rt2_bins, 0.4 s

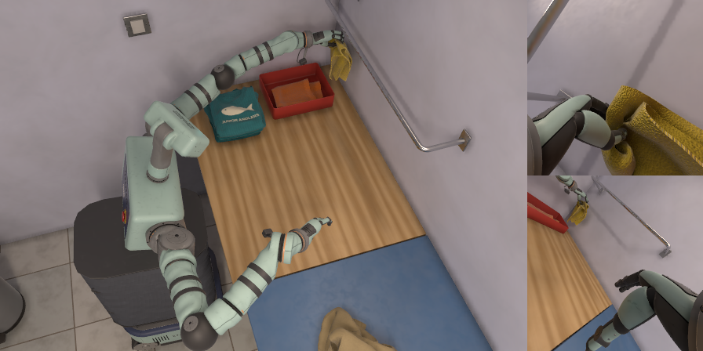R 534 -282 1043, 30 17 -94, 82 46 34, 81, tips 12 -10 103, 18 89 104, 3 89 106. L 845 480 1078, 77 16 -62, -64 20 -74, 9, tips 16 -34 103, 18 -55 105, 4 -56 105. Base. Camera 249 -884 2265, 12 56 -82, 98 -22 0

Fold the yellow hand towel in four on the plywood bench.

0 128 128 128 128 128 128 0 128 128 128 128 128 128 128 128 128 128 128 128 128 128 128 255 128 128 128 128 128 128 128 128 128 128 128 128
